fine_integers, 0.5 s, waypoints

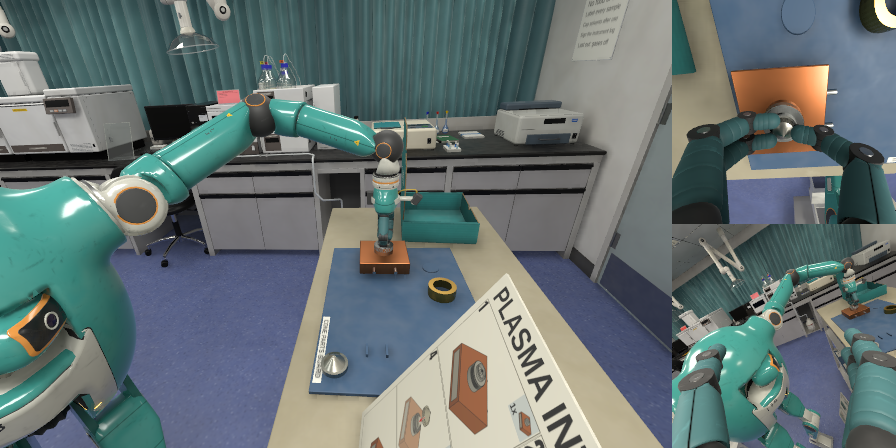R 370 -69 1218, -53 84 -9, 80 46 -39, 126, tips 0 -75 146, 12 74 147, -12 74 147. L 370 639 941, 0 -1 -100, 39 -92 1, 11, tips 0 15 129, 12 -12 131, -12 -14 131. Base. Camera 664 30 1327, -52 73 -44, 83 56 -5
36996,-6929,121816,-10879,-12768,-4578,12610,0,-7489,14558,1152,7363,14674,-1151,7363,14674,36997,63872,94064,30729,6191,-39,1141,0,1533,12876,1152,-1199,13117,-1152,-1438,13085,0,0,0

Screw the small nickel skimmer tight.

36961,-6936,121794,-10880,-12768,-4578,12610,0,-7487,14559,1151,7360,14675,-1152,7360,14675,36750,63773,94032,29394,-10812,88,0,0,51,11959,1152,336,12182,-1151,68,12187,-3,2,2
